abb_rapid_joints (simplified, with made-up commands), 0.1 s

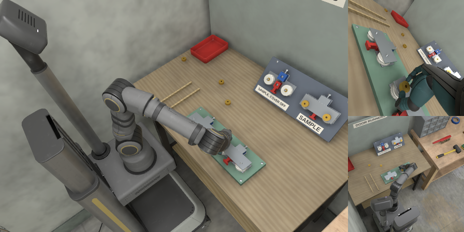R joints 28 5 -36 108 42 71 -102, 316 -260 42, -1 0 -100, 92 39 -1, 15, tips 14 20 90, 14 59 92, 5 37 62. Torso joints 387. Base. Camera -17 -661 891, 25 59 -77, 80 -57 -17
MoveAbsJ [28.0,5.1,-35.6,107.9,42.1,71.2,-102.0], v10, fine, tool0;
g_MoveTo 15.3;
Set_thumb [13.5,19.8,90.5];
Set_index [14.1,58.8,91.8];
Set_middle [5.4,36.5,62.2];
Set_torso [387.3];
Set_base [0.0,0.0,0.0];

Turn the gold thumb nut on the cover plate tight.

MoveAbsJ [35.7,17.7,-28.6,93.4,39.7,92.0,-125.9], v600, fine, tool0;
g_MoveTo 15.4;
Set_thumb [13.5,19.8,90.4];
Set_index [14.1,58.7,91.8];
Set_middle [5.5,36.5,61.9];
Set_base [0.1,0.0,0.0];
